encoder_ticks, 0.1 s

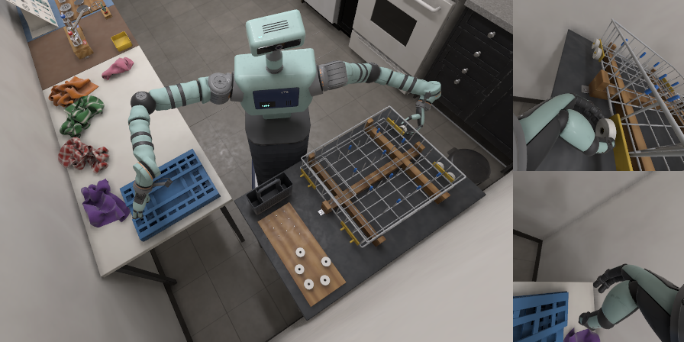R joints 85 93 -79 91 89 -81 61, 526 -531 1102, -12 -32 -94, 94 -34 0, 45, tips 13 10 105, 20 68 105, 6 68 105. L joints -34 43 55 70 151 -114 46, 125 601 917, 31 -90 -30, -75 -43 50, 30, tips 12 -17 105, 20 -59 106, 5 -61 105. Torso joints 278. Base. Camera 894 -7 2101, -45 -8 -89, 2 100 -10
3019,3102,1144,3081,3059,1126,2745,45,13,10,105,20,68,105,6,68,105,1658,2542,2672,2841,3769,755,2573,30,12,-17,105,20,-59,106,5,-61,105,278,0,0,2048

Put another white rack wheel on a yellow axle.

3019,3102,1144,3081,3059,1126,2745,45,13,10,104,20,68,105,6,68,105,1657,2535,2670,2859,3764,765,2577,17,12,-16,105,20,-60,106,5,-62,105,278,0,0,2048
